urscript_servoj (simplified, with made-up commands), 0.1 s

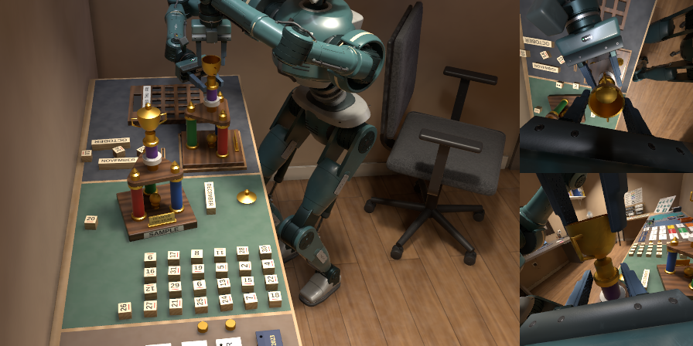R joints 72 66 -83 122 -20 32 -84, 376 -62 250, 3 99 -14, 100 -3 -1, 50. L joints 115 4 -83 84 -66 100 -39, 377 -62 331, 0 0 -100, -83 55 0, 57. Torso joints 330. Base. Camera 1368 1315 1202, -52 -60 -60, -77 63 4
right: servoj([1.2619, 1.1569, -1.4461, 2.1361, -0.3532, 0.5650, -1.4622])
right: rq_move(138)
left: servoj([2.0108, 0.0628, -1.4567, 1.4743, -1.1436, 1.7436, -0.6801])
left: rq_move(122)
set_torso([0.330])
set_base([0.000, 0.000, 0.0000])

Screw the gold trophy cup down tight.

left: servoj([1.9969, 0.0611, -1.4401, 1.4745, -1.1581, 1.7563, -0.8005])
left: rq_move(128)
